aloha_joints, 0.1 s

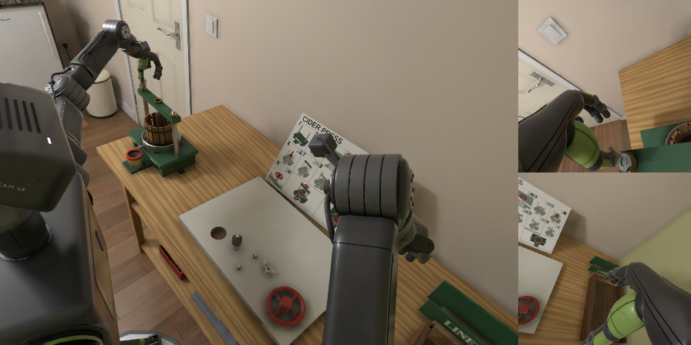R joints 126 46 -83 92 -90 97 -134, 485 -219 464, 0 0 -100, 100 0 0, 96, tips 15 -12 123, 21 106 124, 4 106 125, -13 107 122, -28 104 102. L joints 114 87 -85 43 77 -74 -13, 336 804 274, 0 0 -100, -82 -57 0, 51, tips 9 -10 124, 24 -77 125, 6 -77 125, -10 -40 66, -21 -39 59. Torso joints 403. Base. Camera 172 -366 856, 39 63 -67, 90 -43 12
[1.993, 1.520, -1.492, 0.746, 1.342, -1.291, -0.223, 0.54, 0.009, -0.010, 0.124, 0.024, -0.077, 0.125, 0.006, -0.077, 0.125, -0.010, -0.040, 0.066, -0.021, -0.039, 0.059, 2.197, 0.797, -1.441, 1.603, -1.579, 1.687, -2.336, 1.00, 0.015, -0.012, 0.123, 0.021, 0.106, 0.124, 0.004, 0.106, 0.125, -0.013, 0.107, 0.122, -0.028, 0.104, 0.102, 0.403, 0.000, 0.000, 0.000]

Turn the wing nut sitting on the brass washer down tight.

[1.986, 1.526, -1.495, 0.780, 1.341, -1.286, -0.187, 0.36, 0.020, -0.024, 0.124, 0.024, -0.077, 0.125, 0.006, -0.077, 0.125, -0.010, -0.040, 0.065, -0.021, -0.039, 0.059, 2.196, 0.797, -1.442, 1.601, -1.580, 1.686, -2.337, 1.00, 0.015, -0.012, 0.123, 0.021, 0.106, 0.124, 0.004, 0.106, 0.125, -0.013, 0.107, 0.122, -0.028, 0.104, 0.102, 0.403, 0.000, 0.000, 0.000]
